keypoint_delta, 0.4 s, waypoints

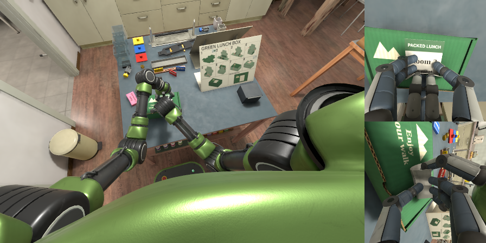R -105 714 452, -14 56 81, -9 -83 56, 10, tips 0 -12 144, 12 15 147, -12 15 147. L -108 725 480, -1 100 7, 99 0 15, 32, tips 0 25 146, 12 -23 146, -12 -24 146. Base. Camera 821, 0 91 41, 100 0 0

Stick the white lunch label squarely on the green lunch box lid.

R500507501503522484498483512t500472506i500496498m500496498 L500504501505500499496499497t500500499i500500500m500500500 B500501500
